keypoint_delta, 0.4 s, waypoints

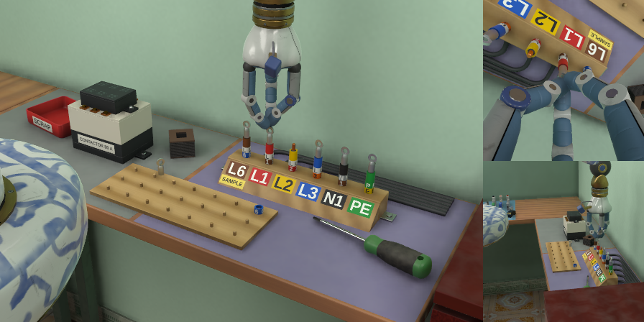R 47 413 893, 0 100 0, -85 0 53, 0, tips 0 -2 146, 9 3 149, -8 3 148. Base. Camera 1243, 0 48 88, 100 -1 0

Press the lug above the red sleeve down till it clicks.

R500503500501501500501501500t500493500i499502496m501502497 B500500500
